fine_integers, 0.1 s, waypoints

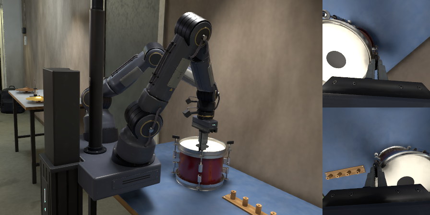R 346 -219 204, 0 0 -100, 12 99 0, 6. L 521 -46 203, 0 0 -100, 79 61 0, 6. Base. Camera -455 -999 575, 58 79 -19, 81 -59 6
34638,-21883,20435,1903,31352,41,580,52053,-4607,20305,-13827,-28157,13,580,0,0,0

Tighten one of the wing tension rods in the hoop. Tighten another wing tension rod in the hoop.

34693,-21859,20470,6043,30831,44,1,52092,-4478,20330,-17541,-25989,22,0,10,5,-4
